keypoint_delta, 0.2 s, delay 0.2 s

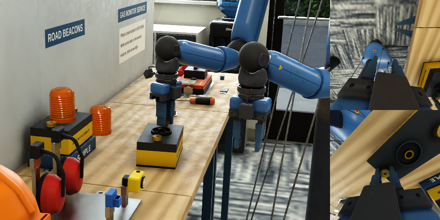R 14 487 1611, 0 100 0, -64 0 -77, 26. L 222 454 1317, 1 100 0, -91 0 41, 43. Base. Camera 1426, 1 27 96, 100 -3 0

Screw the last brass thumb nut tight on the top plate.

R501500500491500465510500534 L500500500501500500501500500 B500500500
